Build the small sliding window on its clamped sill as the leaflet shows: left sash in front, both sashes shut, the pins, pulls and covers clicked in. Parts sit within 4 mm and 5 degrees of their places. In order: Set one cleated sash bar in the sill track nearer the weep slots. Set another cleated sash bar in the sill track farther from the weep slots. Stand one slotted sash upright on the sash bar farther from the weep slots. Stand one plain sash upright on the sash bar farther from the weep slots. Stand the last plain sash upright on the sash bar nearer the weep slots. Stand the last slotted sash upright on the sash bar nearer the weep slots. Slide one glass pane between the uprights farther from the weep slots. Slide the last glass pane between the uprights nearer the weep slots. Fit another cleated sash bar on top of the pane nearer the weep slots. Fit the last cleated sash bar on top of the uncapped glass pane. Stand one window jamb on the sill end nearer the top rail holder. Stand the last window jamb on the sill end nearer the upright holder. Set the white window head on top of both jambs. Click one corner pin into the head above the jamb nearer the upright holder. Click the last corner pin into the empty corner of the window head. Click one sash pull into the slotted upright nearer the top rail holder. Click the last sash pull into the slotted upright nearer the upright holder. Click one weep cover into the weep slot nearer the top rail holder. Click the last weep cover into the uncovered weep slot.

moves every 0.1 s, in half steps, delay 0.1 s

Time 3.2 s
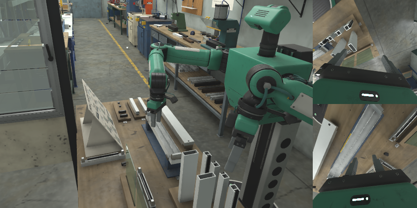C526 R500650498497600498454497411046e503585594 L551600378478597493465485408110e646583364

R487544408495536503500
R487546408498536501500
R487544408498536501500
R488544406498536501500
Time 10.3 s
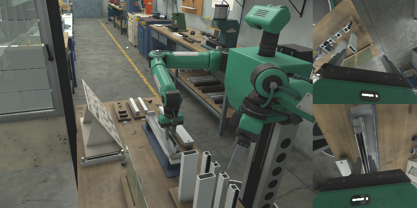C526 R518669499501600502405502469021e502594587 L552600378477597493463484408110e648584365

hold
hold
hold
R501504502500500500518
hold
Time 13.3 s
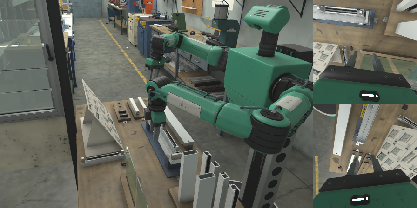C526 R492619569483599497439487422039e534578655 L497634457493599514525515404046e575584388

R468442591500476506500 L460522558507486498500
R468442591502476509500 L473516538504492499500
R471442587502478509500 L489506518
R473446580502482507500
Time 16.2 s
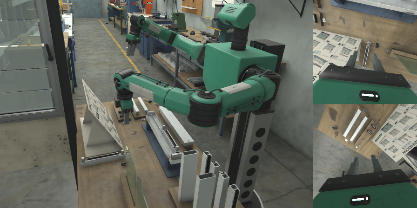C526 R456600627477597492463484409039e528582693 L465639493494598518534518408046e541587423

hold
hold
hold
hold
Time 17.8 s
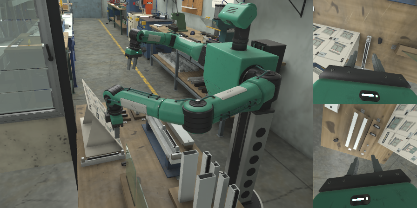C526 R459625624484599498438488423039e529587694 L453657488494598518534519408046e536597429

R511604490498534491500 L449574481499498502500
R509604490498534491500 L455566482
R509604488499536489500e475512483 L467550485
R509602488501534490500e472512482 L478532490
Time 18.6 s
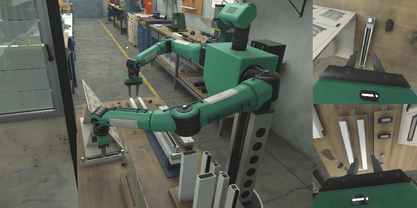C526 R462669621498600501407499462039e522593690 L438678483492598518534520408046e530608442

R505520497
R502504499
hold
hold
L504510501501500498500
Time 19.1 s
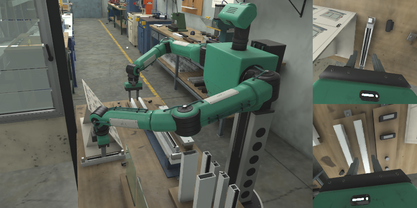C526 R463675620500600501405500469039e520595688 L438678483492598518534520408046e530608442

L503524503
L502534507
L500538508
L500536506
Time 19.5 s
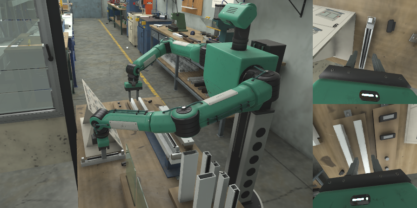C526 R463675620500600501405500469039e520595688 L438682484493598518534519408046e529611443

L501526502
L504514501
hold
hold
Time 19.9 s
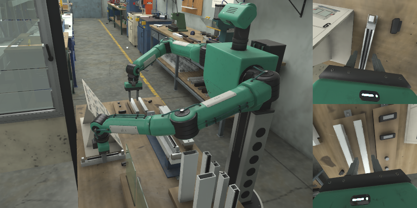C526 R463675620500600501405500469039e520595688 L438689485493598518534519408046e529614446

L502496499500500500466
hold
hold
hold
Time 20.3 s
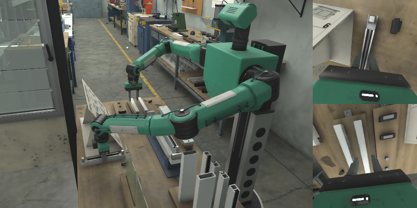C526 R463675620500600501405500469039e520595688 L438688485493598518534519408023e529614446

L502500501
hold
hold
hold
L504484499
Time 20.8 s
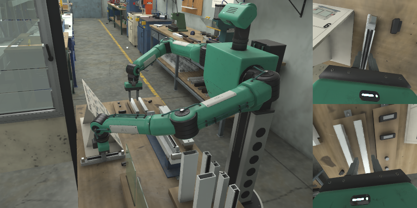C526 R463675620500600501405500469039e520595688 L438688485493598518534519408022e529614446

L506468500500504500500
L522452495498514501500e507472475
L543448495498524501500e515470458
L560446491497532503500e525466443
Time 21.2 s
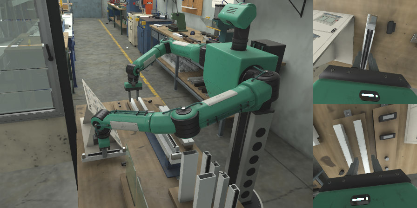C526 R463675620500600501405500469039e520595688 L441682485494598517528518406022e529611443

L569446489496538501500
L573446488496540501500
L574446492496540501500
L577448499496540501500
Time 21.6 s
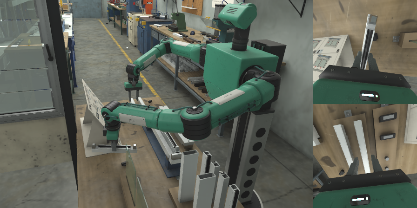C526 R463675620500600501405500469039e520595689 L454671483497599515501515401022e536604430

L577450508496540501500
L573454523496540501500e519474476
L569460538496540501500e509476488
L560468555496540501500e498478501
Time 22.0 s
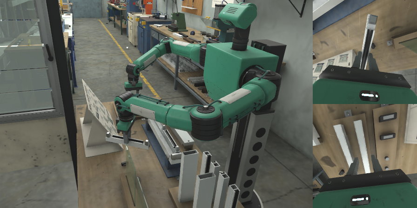C526 R463675620500600501405500469039e520595689 L469661486499599512473512405022e543598421

L553478566496540501500
L542486575495540503500
L533492579497538503500
L531498578496538501500
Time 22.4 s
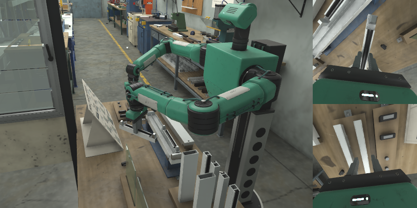C526 R463675620500600501405500469039e520595688 L479657500500600509446507416022e540595424

L533500579496538501500
L536502577495540503500e467498547
L538504576497540503500e469496548
L540504577497538503500e467498554
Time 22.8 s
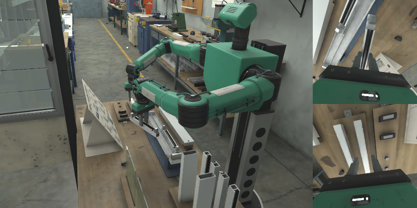C526 R463675620500600501405500469039e520594688 L486658517501600505424504435022e533595433

L542508575496538501500e470504552
L542508569496538501500e472502553
L540506562497534503500
L533506548498526501500
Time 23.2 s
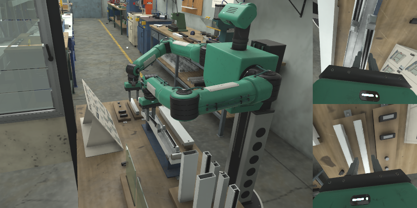C526 R463675620500600501405500469039e520595688 L494660533501600501409501458022e527594444

L524504533498518501500
L512502516500510500500
hold
hold
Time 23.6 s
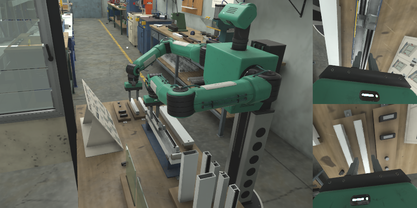C526 R463675620500600501405500469039e520595688 L498661539500600500405500469022e524595450

hold
hold
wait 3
L505506497499500504500
L505514495497500505500
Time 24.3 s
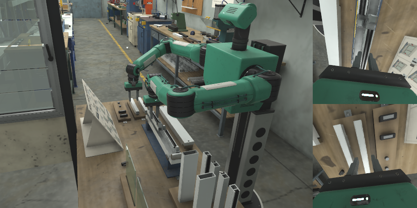C526 R463675620500600501405500469039e520595688 L498661539500600500405500469022e524595450

L505520497497500505500
L502520499
L504522499
L502518499
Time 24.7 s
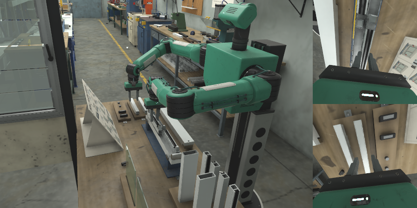C526 R463675620500600501405500469039e520595688 L498666539497600499405497469022e524596450

L502510499
hold
hold
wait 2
L502500499500500500518
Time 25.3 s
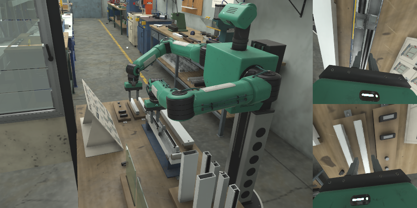C526 R463675620500600501405500469039e520595688 L498668539497600499405497469022e524598450

hold
hold
hold
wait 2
L502478499
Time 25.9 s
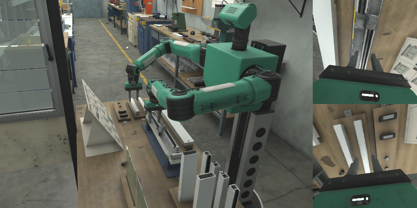C526 R463675620500600501405500469039e520595688 L498668539497600499405497469040e524598450

L502458499
L506452493500498500500
L508458484500494500500
L520466456500486500500e517476457
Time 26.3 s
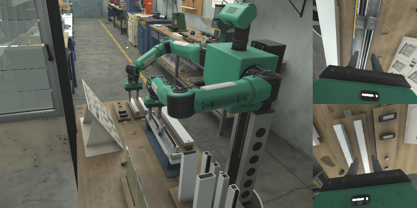C526 R463675620500600501405500469039e520595688 L499662538497600499405497468040e524595449

L534472426500478500500e532478432
Re493496496 L543474406502472501500e547482413
L547476399502470501500
L550476395500468500500
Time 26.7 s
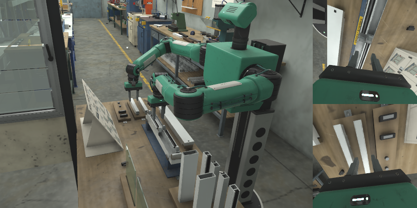C526 R463675620500600501405500469039e520594688 L504656525497600499411497455040e531590436

L550474397500468500504
L549476397501468498500
L550476395501468498500e590488418
L550476395501468498500e596486424
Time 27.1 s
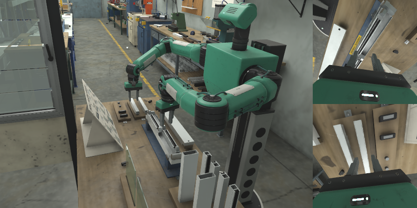C526 R463675620500600501405500469039e520594688 L514651503497600499424497436044e547588416

L551476398500468500500e606486424
L553474398500468500500e612488434
L553472400500468500500
L555472401501468498500
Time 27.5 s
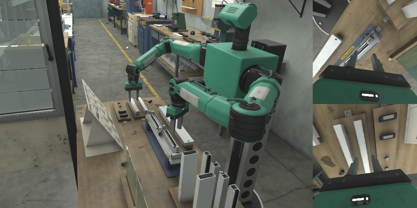C526 R463675620500600501405500469039e520594688 L525646481497600499441498419044e570585400

L555472401501468498500
L555476399500466500500
L553480398500468500500
L551484398501468498500
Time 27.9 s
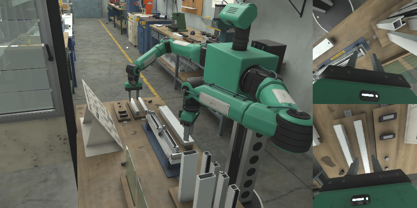C526 R463675620500600501405500469039e520594688 L536640460498600499462498408044e598586390

L549486397501468498500
L548490397498468499500
L548494395498468499500
L548496395500468500500
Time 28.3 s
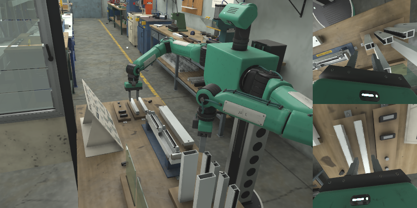C526 R463675620500600501405500469039e520594688 L546638438498600500485499401044e626589389

L546498394500468500500
L546500394500468500500
L546502396501468498500
L542504401500470500500e555512520
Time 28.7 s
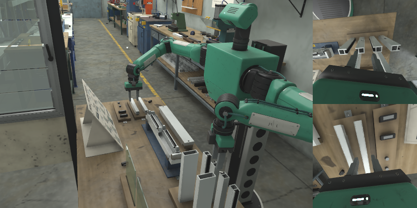C526 R463675620500600501405500469039e520594688 L556637415498600500508500400044e647592393

L538508409498472499500
L528512433498478499500
L519520459498486499500
L509542482
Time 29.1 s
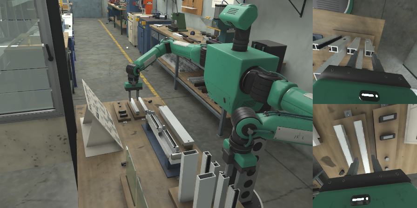C526 R463675620500600501405500469039e520595688 L563639397499600500528500404044e657594397

L503558495500498500500
L500558500
L501544502
L501524502
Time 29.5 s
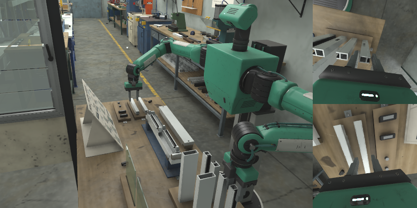C526 R463675620500600501405500469039e520595688 L564650394499600500531500405044e658593397

hold
hold
L501498502500500500476
hold
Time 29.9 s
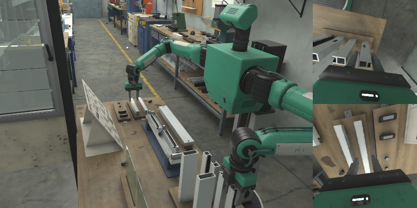C526 R463675620500600501405500469039e520595688 L564653394499600500531500405044e658593397

hold
hold
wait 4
L499500502
hold
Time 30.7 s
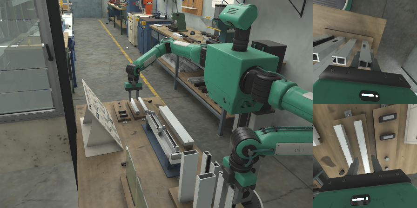C526 R463675620500600501405500469039e520595688 L564653394499600500531500405030e658593397

hold
L501500502
hold
L501496502
L501480502
L501458502
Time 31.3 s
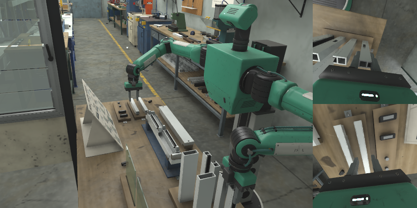C526 R463675620500600501405500469039e520595688 L564653394500600500531500405030e658593397

L503434503
L505418505
L512404509
L518402517
